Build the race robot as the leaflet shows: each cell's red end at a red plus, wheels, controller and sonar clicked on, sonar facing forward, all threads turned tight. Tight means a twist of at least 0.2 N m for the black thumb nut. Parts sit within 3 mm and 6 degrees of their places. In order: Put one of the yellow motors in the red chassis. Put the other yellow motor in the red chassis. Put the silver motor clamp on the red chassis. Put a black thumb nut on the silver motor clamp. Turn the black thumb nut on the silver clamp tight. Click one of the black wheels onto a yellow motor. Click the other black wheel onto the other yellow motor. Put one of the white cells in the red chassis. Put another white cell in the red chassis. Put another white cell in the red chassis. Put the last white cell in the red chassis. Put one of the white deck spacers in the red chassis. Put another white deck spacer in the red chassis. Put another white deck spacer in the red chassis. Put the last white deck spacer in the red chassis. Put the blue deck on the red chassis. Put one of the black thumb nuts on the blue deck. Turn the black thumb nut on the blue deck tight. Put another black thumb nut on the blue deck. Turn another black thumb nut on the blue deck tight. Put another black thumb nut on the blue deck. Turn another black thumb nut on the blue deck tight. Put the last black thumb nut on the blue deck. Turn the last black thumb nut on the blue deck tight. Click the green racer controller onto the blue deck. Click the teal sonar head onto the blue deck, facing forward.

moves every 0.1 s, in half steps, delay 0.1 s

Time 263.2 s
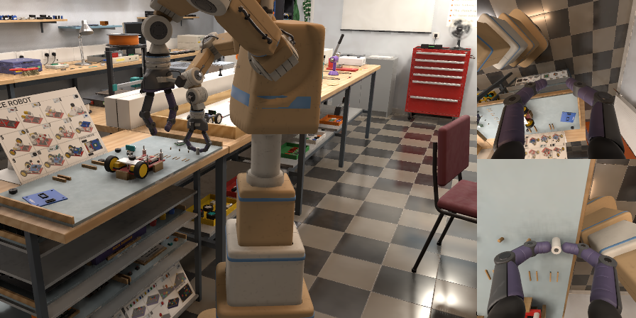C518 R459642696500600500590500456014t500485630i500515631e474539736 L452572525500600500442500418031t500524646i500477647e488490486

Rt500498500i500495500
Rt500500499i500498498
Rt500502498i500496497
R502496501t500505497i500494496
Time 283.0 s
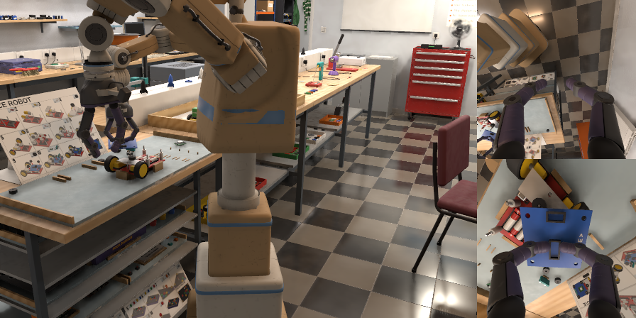C518 R395618646500600500404500473013t500483630i500512631e434527675 L430572480500600500443500418031t500524646i500477647e466490441

R513498497500454500500
R517498498500438500500
R519500498500432500500
R519500498500430500500
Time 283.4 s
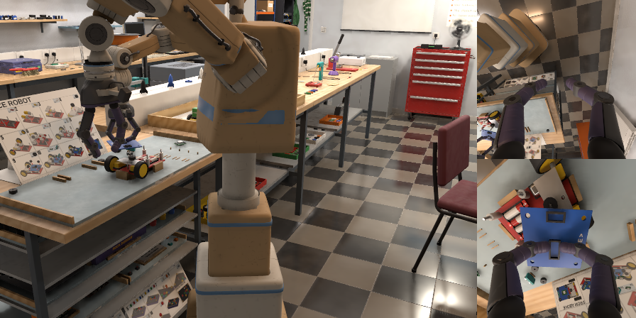C518 R397619645500600500417500443013t500483630i500512631e435526676 L430572480500600500443500418031t500524646i500477647e466490441

R519500498500428500500
R519498498500428500500e501490498
R519500498500428500500e502490501
R517498498500430500500e500488500
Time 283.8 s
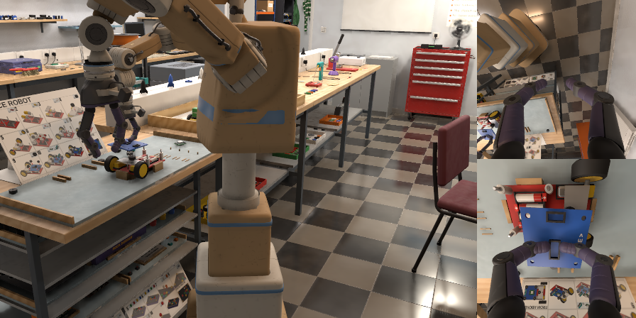C518 R400619645500600500455500410013t500483630i500512631e436525677 L430572480500600500443500418031t500524646i500477647e466490441

R519500498500428500500
R517498498500428500500
R520502497500428500500
R520498497500428500500
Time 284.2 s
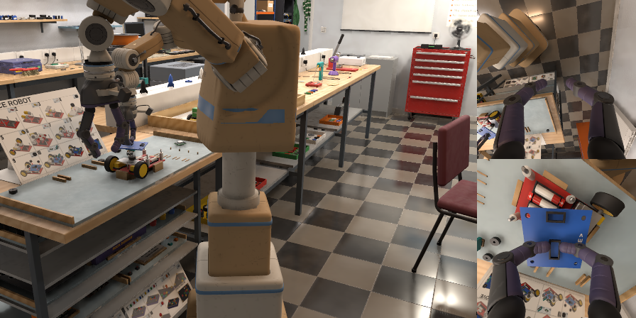C518 R403620645500600500505500400013t500483630i500512631e436523678 L430572480500600500443500418031t500524646i500477647e466490441

R519498498500430500500
R517500498500430500500
R517500498500430500500e499490497
R519500498500428500500
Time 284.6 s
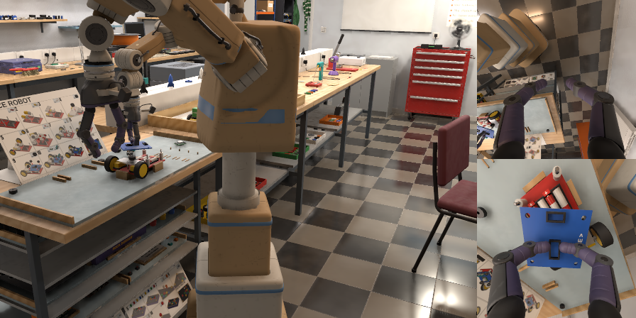C518 R407620644500600500553500415013t500483630i500512631e437523679 L430572480500600500443500418031t500524646i500477647e466490441

R519498498500430500500
R517498498500436500500e503508504
R513498497500448500500e501508503
R510500498500470500500e501508503
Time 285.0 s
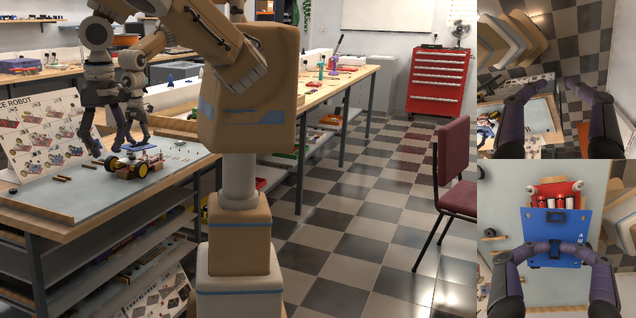C518 R409621644500600500585500448012t500483630i500512631e438522680 L430572480500600500443500418031t500524646i500477647e466490441

R504498500500488500500
R503498499
hold
hold
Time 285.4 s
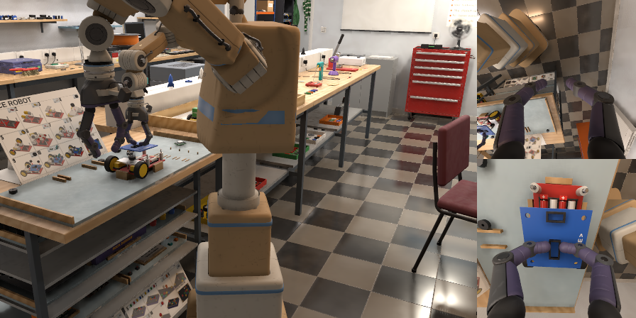C518 R410621644500600500590500456012t500483630i500512631e438523680 L430572480500600500443500418031t500524646i500477647e466490441

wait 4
R510502512502500501500
R517506524504500500500
R523508530507500499500
R523510530
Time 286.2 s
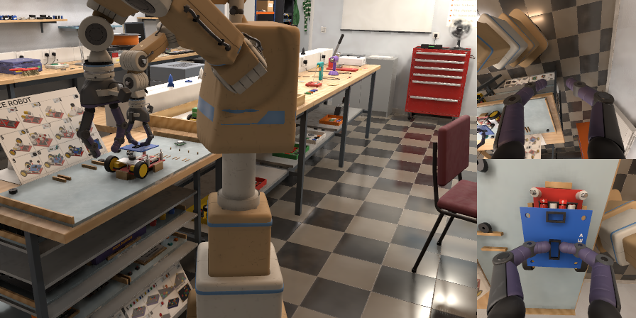C518 R411622646500600501590500456012t500483630i500512631e439523681 L430572480500600500443500418031t500524646i500477647e466490441

R518510525504500500500
R513510518504502500500
R507508508
R505508503
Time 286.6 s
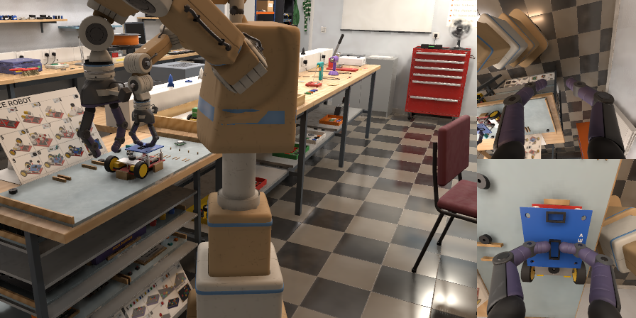C518 R415624651501600505590501455012t500483630i500512631e441525684 L430572480500600500443500418031t500524646i500477647e466490441

R503506499e498514499
R503506499e500520500
Re500514500
R502500501
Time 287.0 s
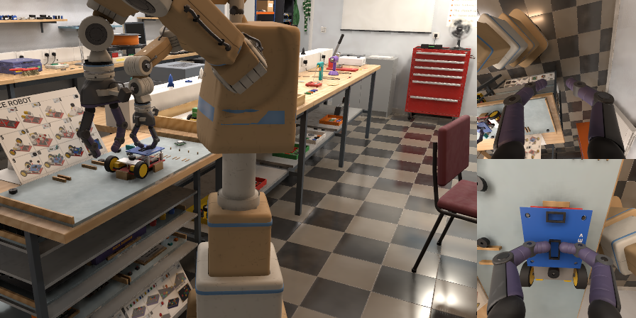C518 R415626652501600505589502455012t500483630i500512631e442527684 L430572480500600500443500418031t500524646i500477647e466490441

hold
hold
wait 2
R504496500
R504496502
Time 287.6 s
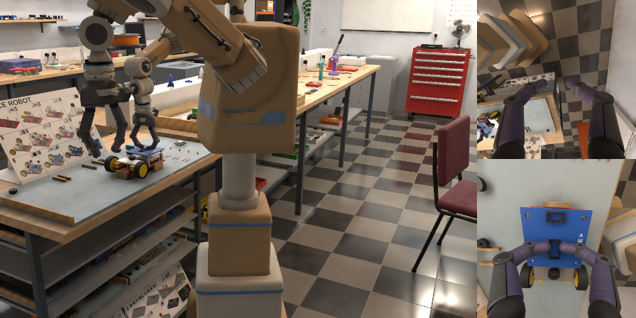C518 R415627652501600505589502455012t500483630i500512631e442528684 L430572480500600500443500418031t500524646i500477647e466490441

hold
hold
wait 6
R504502502
R504508502
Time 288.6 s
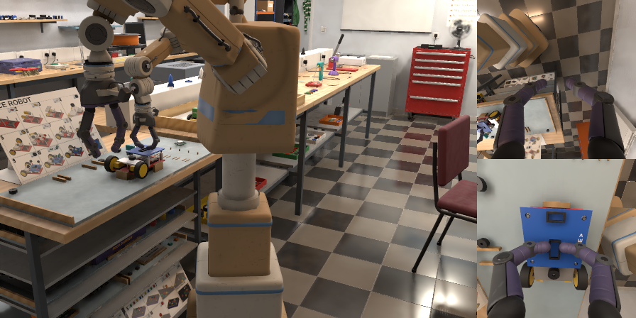C518 R415627652501600505589502455012t500483630i500512631e442528684 L430572480500600500443500418031t500524646i500477647e466490441

R504512502
R504512502
hold
hold
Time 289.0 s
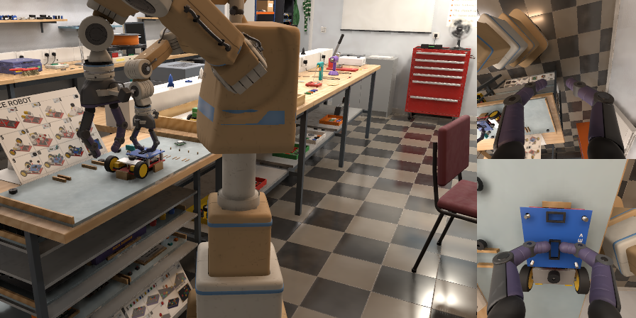C518 R415629652501600505589502455012t500483630i500512631e442529684 L430572480500600500443500418031t500524646i500477647e466490441

hold
Rt500505497i500494497
Rt500501500i500499500
Rt500498500i500502500
Rt500495500i500505500
R503498499t500492500i500511500
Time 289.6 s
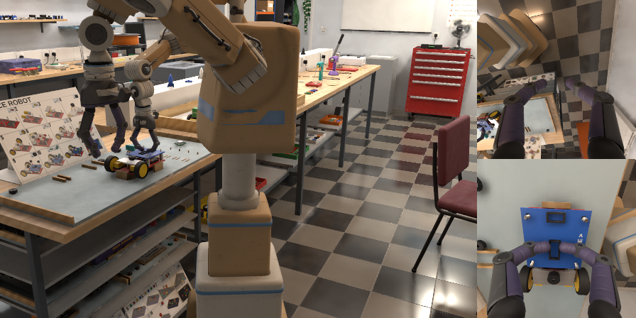C518 R415629652501600505589502455013t500483631i500512631e442529684 L430572480500600500443500418031t500524646i500477647e466490441

Rt500496500i500509500
hold
Rt500501499
hold
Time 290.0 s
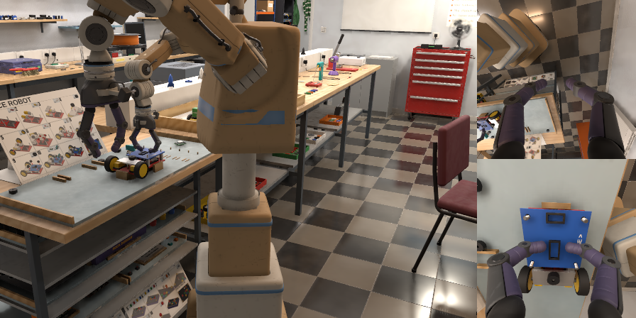C518 R415629652501600505589502455028t500477631i500521631e442529684 L430572480500600500443500418031t500524646i500477647e466490441

Rt500501500
R503490499
R503480499
R503466499
R503456499i500499500
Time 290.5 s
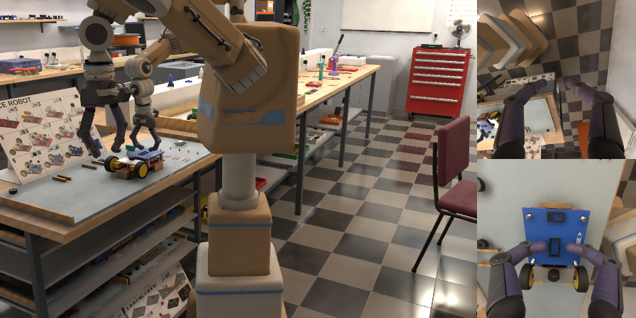C518 R415627652500600505589502455028t500478630i500522631e442528684 L430572480500600500443500418031t500524646i500477647e466490441

R502454501
R503460499
R503472499
hold
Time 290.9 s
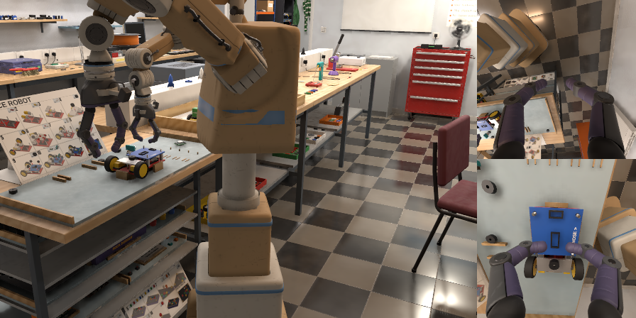C518 R415619652500600505589502455027t500478630i500521631e444525686 L430572480500600500443500418031t500524646i500477647e466490441

hold
hold
Rt500498502i500502502
Rt500487510i500513510
Rt500470517i500532517
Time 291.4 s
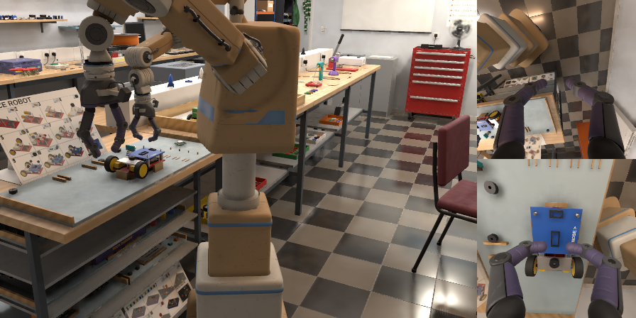C518 R415618652501600505589502455029t500477632i500522632e444524686 L430572480500600500443500418031t500524646i500477647e466490441

Rt500457514i500541514
Rt500465506i500536506
Rt500476499i500525499
hold
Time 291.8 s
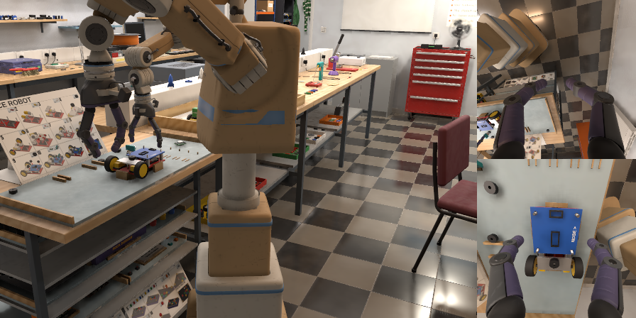C518 R415618652501600505589502455115t500433648i500565648e444524686 L430572480500600500443500418031t500524646i500477647e466490441

hold
hold
R500498504500498500500t500512500i500488500
R495500509500496500500
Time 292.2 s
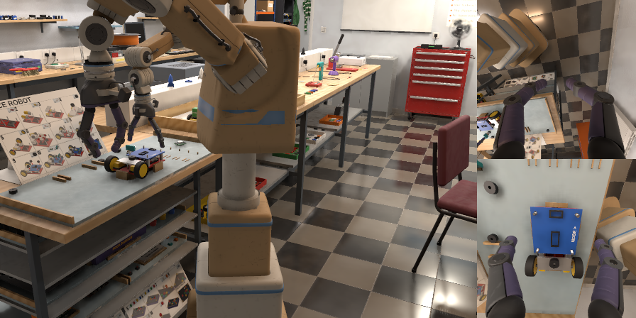C518 R415618652501600505589502455126t500426646i500573647e444524686 L430572480500600500443500418031t500524646i500477647e466490441

R494500512500494500500t500512500i500489500
R492500516500492500500t500507499i500490499
R490502520498492499500t500506500i500489500
R487502520498492499500t500505500i500489500
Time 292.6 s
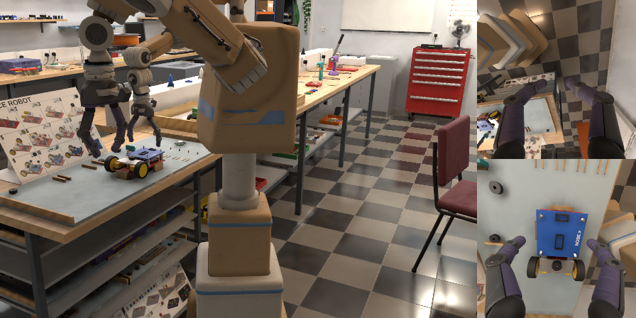C518 R413619655501600505591501459100t500441646i500557647e444524686 L430572480500600500443500418031t500524646i500477647e466490441

R485504524500490500500t500505500i500488500
R484504526499488502500t500507500i500488500e499496497
R482504527499488502500t500508500i500488500
R480502530499488502500t500508500i500488500
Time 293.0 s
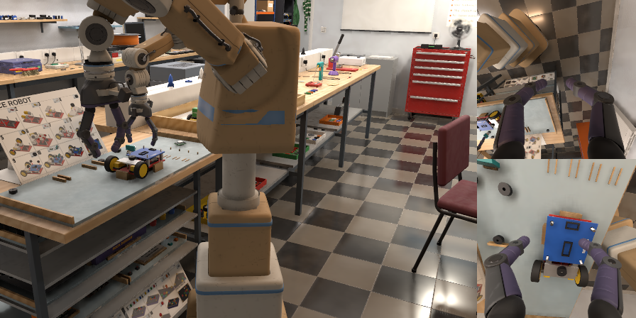C518 R410620660501600504594500466079t500448646i500543647e445524687 L430572480500600500443500418031t500524646i500477647e466490441

R483504529500488500500t500508500i500488500
R483504529500488500500t500508500i500488500
R481504528499488502500t500508500i500494500
R481504528499488502500t500511500i500495500
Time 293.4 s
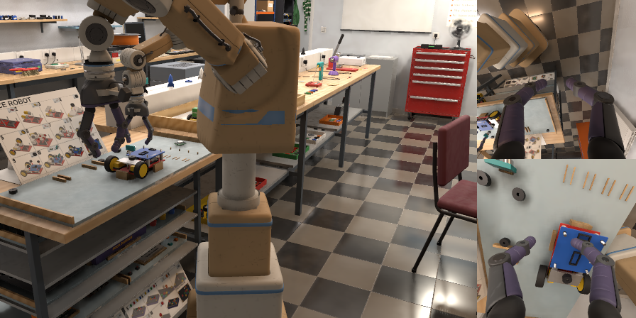C518 R405622666501600503597500474055t500458646i500530647e445524687 L430572480500600500443500418031t500524646i500477647e466490441

R482504531500488500500t500512500i500496500
R482504531500488500500t500512500
R480504530499486502500t500503499i500492498
R481504528499486502500t500504500i500499500
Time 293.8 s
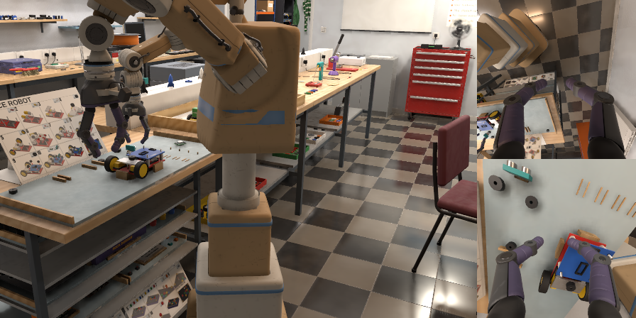C518 R401623673501600502599500483037t500472646i500526647e445525686 L430572480500600500443500418031t500524646i500477647e466490441

R483502529499488502500t500502500e493514492
R483504529500488500500
R483504529500488500500
R482502527499488502500
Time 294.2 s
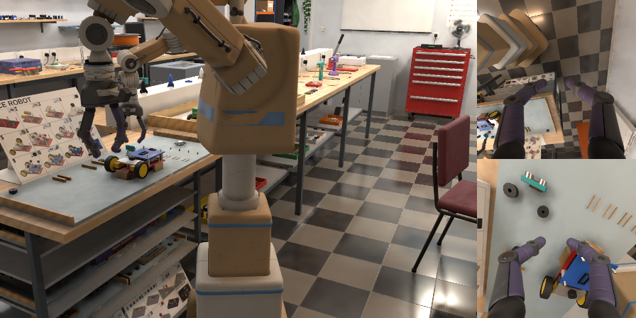C518 R397625679501600501600499492034t500474646i500525647e443527685 L430572480500600500443500418031t500524646i500477647e466490441

R482502527499488502500
R484504526500490500500
R488504523500492500500
R489502517499492502500e489516487
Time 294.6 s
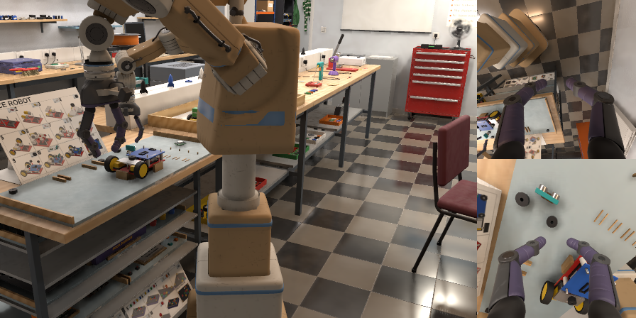C518 R393626685501600500600499500034t500474646i500525647e441529683 L430572480500600500443500418031t500524646i500477647e466490441

R490500515499492502500e489516487
R494500512500494500500
R495498509502496501500
R496496507502496501500
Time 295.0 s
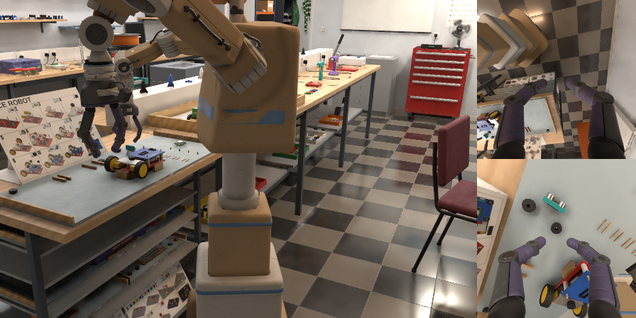C518 R390627688501600500600500505034t500474646i500525647e439531681 L430572480500600500443500418031t500524646i500477647e466490441

hold
R502498501
hold
hold
hold
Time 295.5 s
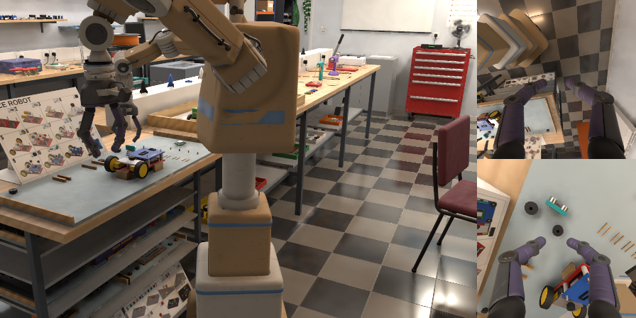C518 R390627689500600500600500506034t500474646i500525647e438531680 L430572480500600500443500418031t500524646i500477647e466490441

hold
R504496497
R505496498
hold
R504496497
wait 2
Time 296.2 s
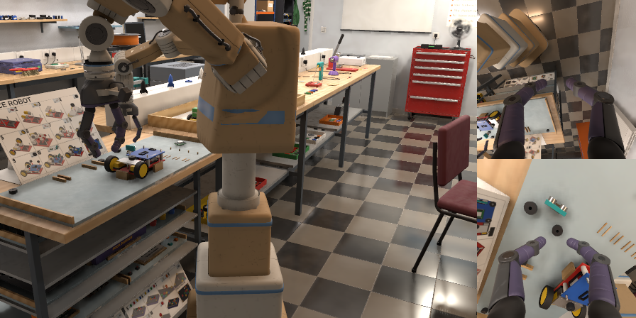C518 R390627689500600500600500506034t500474646i500525647e438531680 L430572480500600500443500418031t500524646i500477647e466490441

hold
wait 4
R505520498
R507542499
R507550499497500501500
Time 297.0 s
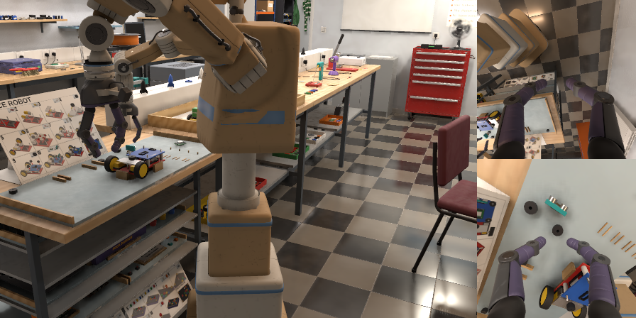C518 R390628689500600500600500506034t500474646i500525647e438532680 L430572480500600500443500418031t500524646i500477647e466490441

R506544501
R504536500
R504528497
R504514497
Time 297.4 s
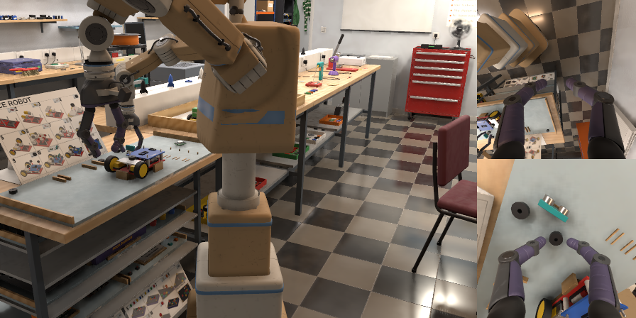C518 R391639689500600499600500506034t500474646i500525647e437539678 L430572480500600500443500418031t500524646i500477647e466490441

R504504497
hold
hold
Rt500506500i500495500
hold
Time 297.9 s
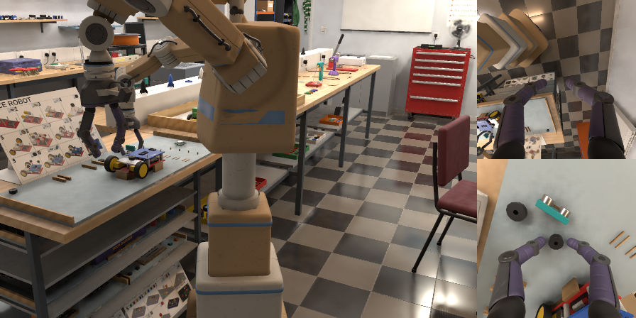C518 R391641689500600499600500506034t500474646i500525647e436540677 L430572480500600500443500418031t500524646i500477647e466490441

Rt500506500i500495500
Rt500506500i500495500
Rt500506500i500495500
Rt500503499i500495499
Rt500507497i500488496
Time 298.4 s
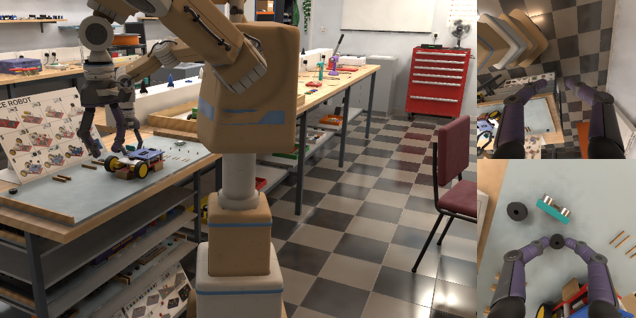C518 R391641689500600499600500506023t500482647i500521647e436540677 L430572480500600500443500418031t500524646i500477647e466490441

Rt500511495i500481492
R503484499t500513494i500480491
R503462499t500514495i500479492
R506446492502490501500t500511496i500483494
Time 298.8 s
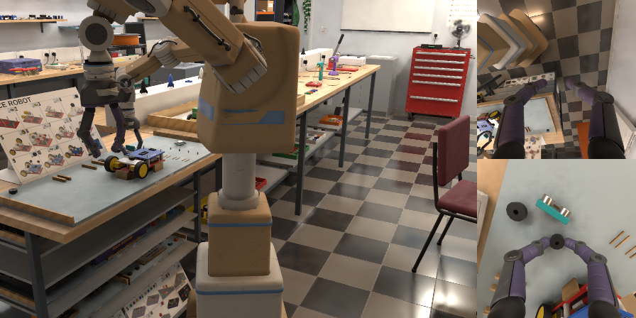C518 R391640689500600499600500506020t500482646i500519646e437540677 L430572480500600500443500418031t500524646i500477647e466490441

R510446480500472500500t500507498i500489497
R516458465500452500500t500506498i500491497
R519470454501436498500t500507497i500488496
R522478448501426498500i500489497e505484507
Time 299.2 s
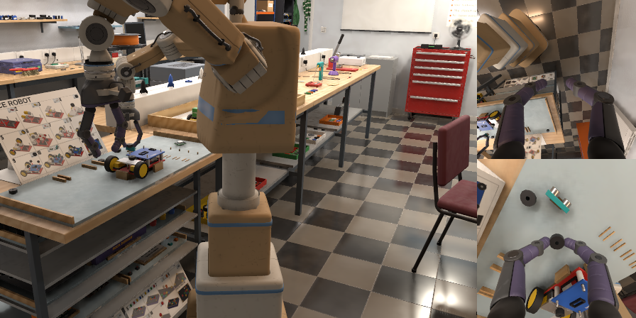C518 R392631685499600499597501524021t500482646i500519646e440532682 L430572480500600500443500418031t500524646i500477647e466490441

R522480448500424500500t500509497i500487496
R522482448498424499500t500510497i500485495
R523482447498424499500t500511496i500483494
R523482447498424499500t500512496i500481493e498488499
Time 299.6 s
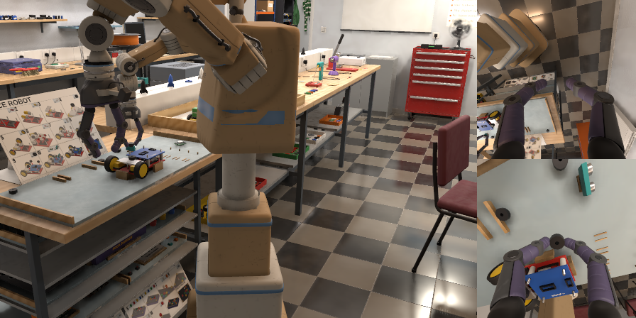C518 R396627675500600500571500571020t500482646i500519647e442528684 L430572480500600500443500418031t500524646i500477647e466490441

R520482448500424500500t500513495i500480492e497492501
R520480448500422500500
R522482448500424500500
R521480446498422499500
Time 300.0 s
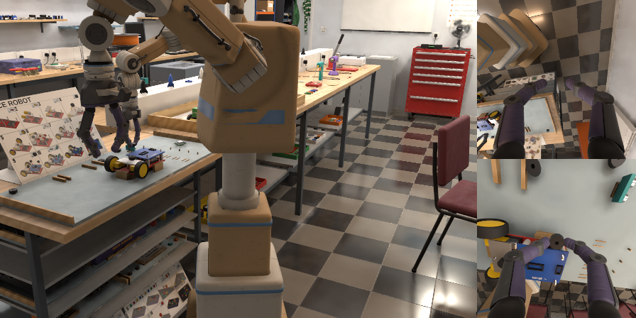C518 R400624665500600500524500597020t500482646i500519646e442526684 L430572480500600500443500418031t500524646i500477647e466490441

R523482447498422499500
R521482450500428500500
R519486458500438500500
R513488471501454498500
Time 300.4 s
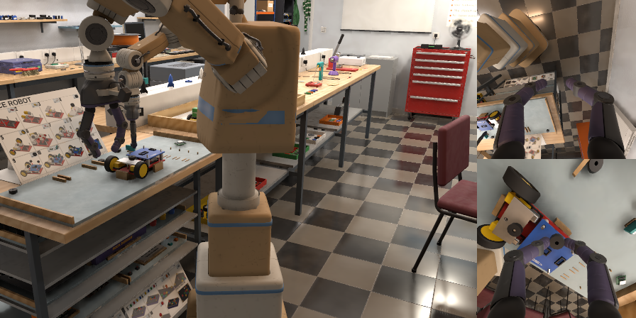C518 R404621654499600500471500596020t500482646i500519646e441523682 L430572480500600500443500418031t500524646i500477647e466490441

R508494484
R505496496498496499500t500511496i500483494
Rt500507497i500489496
Rt500506498i500491497
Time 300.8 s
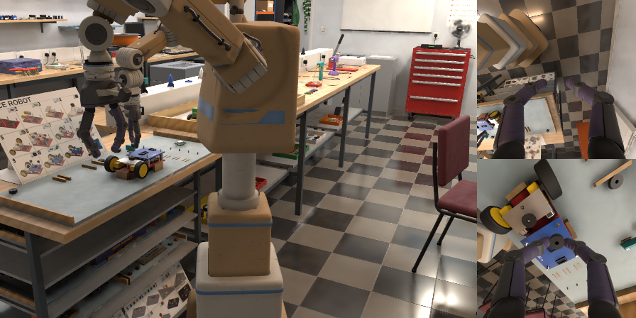C518 R406620650500600500452500588020t500482646i500519646e439522681 L430572480500600500443500418031t500524646i500477647e466490441

R502498501500500500500
hold
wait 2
R503496499
R497498496500498500500
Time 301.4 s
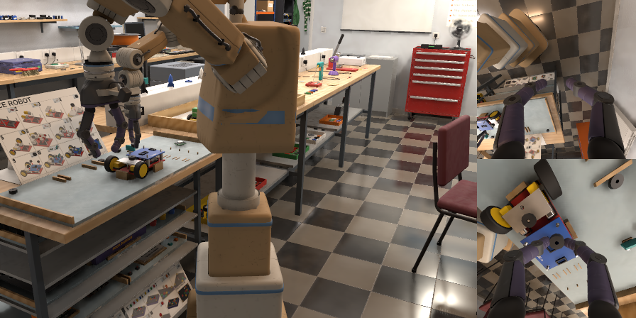C518 R405620650500600500452500588021t500482646i500519646e440522681 L430572480500600500443500418031t500524646i500477647e466490441

R485504490500496500500
R480510487502494501500
R481510488501494503500
R490508493499496502500
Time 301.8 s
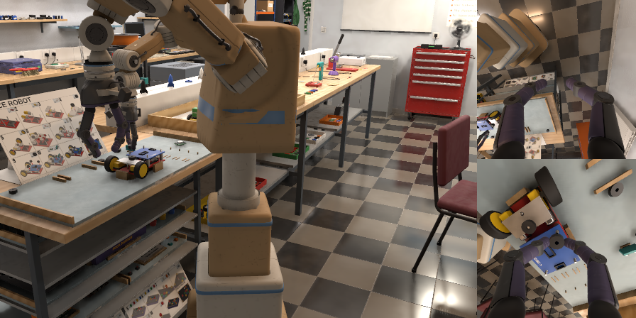C518 R402621648500600500449500586021t500482646i500519646e437522679 L430572480500600500443500418031t500524646i500477647e466490441

R497508496
R502508501
R502506501
R502504501
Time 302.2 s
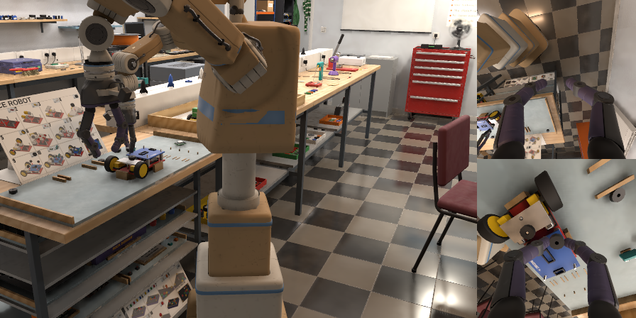C518 R401624648500600500448500585021t500482646i500519646e436524677 L430572480500600500443500418031t500524646i500477647e466490441

hold
R503498499
hold
hold
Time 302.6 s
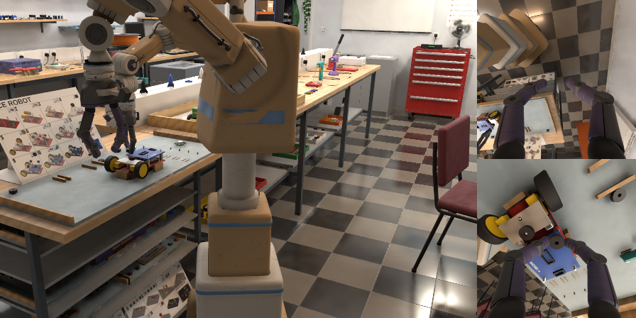C518 R401624648500600500448500585021t500482646i500519646e436524677 L430572480500600500443500418031t500524646i500477647e466490441

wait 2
R502498501
hold
R502498501
hold
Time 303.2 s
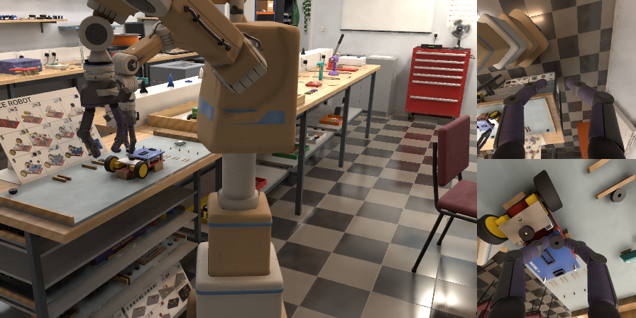C518 R401624648500600500448500585021t500482646i500519646e436524677 L430572480500600500443500418031t500524646i500477647e466490441

hold
R502500501
R502502501
R502504501
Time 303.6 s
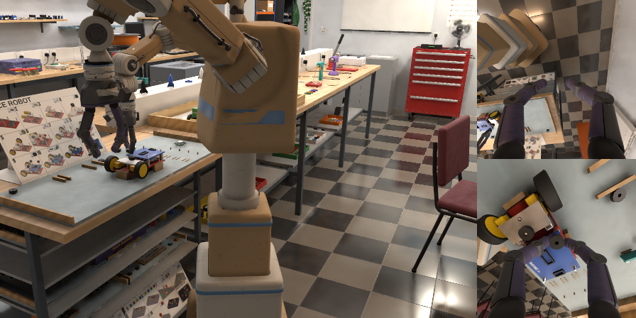C518 R401625648500600500448500585021t500482646i500519646e436524677 L430572480500600500443500418031t500524646i500477647e466490441

R503502499502506501500
R503500499502544501500
R502498501500584500500
R502498501498610499500e500510500
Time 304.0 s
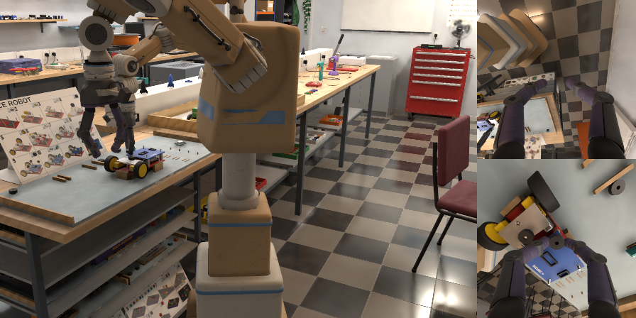C518 R401625648500600500466499594021t500482646i500519646e436525677 L430572480500600500443500418031t500524646i500477647e466490441

R502498501500614500500t500509497i500489497
R502498501500612500500t500510497i500487496
R504498500500612500500t500511496i500485495
R504498502500614500500t500513495i500483494
